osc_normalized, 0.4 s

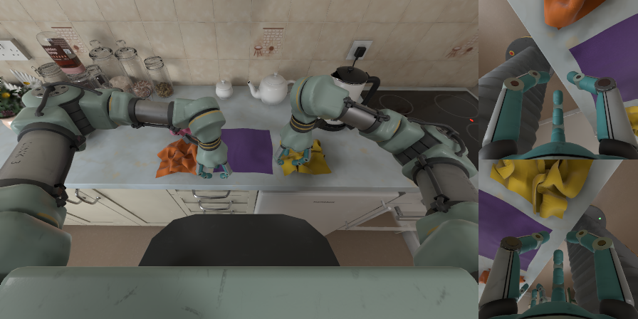R 430 -159 1017, 0 0 -100, -100 1 0, 32, tips 0 -25 146, 20 12 146, -20 12 146. L 400 77 984, 0 0 -100, 100 -1 0, 32, tips 0 25 146, 20 -12 146, -20 -12 146. Base. Head 0 55. Camera 99 0 1490, 57 0 -82, 0 -100 0

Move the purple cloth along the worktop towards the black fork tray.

[0.117, 0.223, -0.213, -0.002, -0.007, -0.013, 0.51, 0.000, 0.000, 0.000, 0.000, 0.000, 0.000, 0.000, 0.000, 0.000, 0.238, -0.025, -0.103, 0.002, 0.008, -0.013, 0.51, 0.000, 0.000, 0.000, 0.000, 0.000, 0.000, 0.000, 0.000, 0.000, 0.000, 0.000, 0.000, 0.000, 0.000]
